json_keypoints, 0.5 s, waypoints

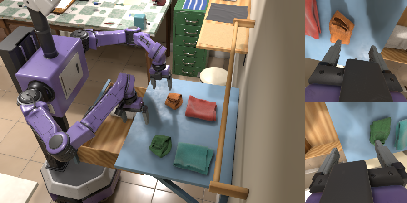R 493 -152 911, 14 0 -99, 99 -2 14, 94. L 548 130 876, 10 0 -99, -99 1 -10, 73. Base. Camera 808 -971 1865, -20 69 -70, 97 25 -3
{"right": {"points": [476.4, -151.6, 1029.6, 436.9, -150.9, 902.8, 549.6, -152.8, 918.9]}, "left": {"points": [535.4, 129.6, 995.1, 501.6, 130.3, 871.0, 594.0, 129.1, 880.6]}, "base": [0.0, 0.0, 0.000]}

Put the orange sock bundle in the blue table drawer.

{"right": {"points": [476.3, -151.4, 1029.8, 436.8, -150.7, 903.0, 549.5, -152.7, 919.0]}, "left": {"points": [547.8, 130.9, 959.2, 538.4, 131.2, 833.3, 615.0, 130.2, 852.3]}}
